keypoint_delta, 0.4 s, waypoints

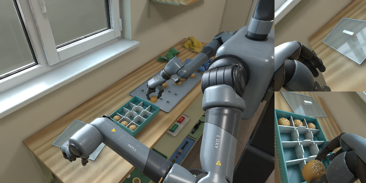R 83 689 891, -3 100 1, -100 -3 -9, 21, tips 17 20 123, 26 72 125, 6 44 64, -14 43 56. L -222 633 446, 0 100 0, 77 0 -64, 29, tips 17 -24 123, 26 -70 125, 6 -70 124, -13 -40 67. Base. Camera 801, -1 59 81, 100 1 0

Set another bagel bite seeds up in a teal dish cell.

R434506405482500499512500502t502510499i499490498m500500500r500500500 L500500500503500497497500503t500500500i500500499m500500500r500500500 B500500500
